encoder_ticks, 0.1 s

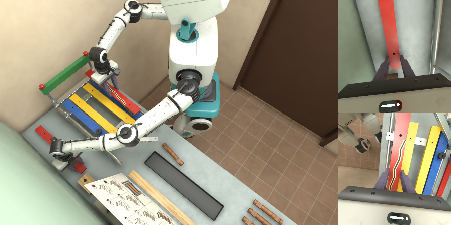R joints 104 -14 -96 60 111 -87 -71, 427 147 188, -7 5 -100, 59 81 0, 39. L joints 75 43 -78 35 82 -82 -43, 573 503 19, 0 0 -100, -57 -82 0, 39. Torso joints 334. Base. Camera 102 820 1255, 2 -47 -88, -100 -7 2
3229,1890,954,2730,3311,1058,1235,39,2903,2540,1162,2451,2984,1112,1553,39,334,0,0,2048

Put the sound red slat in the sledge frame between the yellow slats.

3230,1891,954,2732,3311,1058,1236,20,2934,2560,1169,2487,2975,1071,1569,25,334,0,0,2048
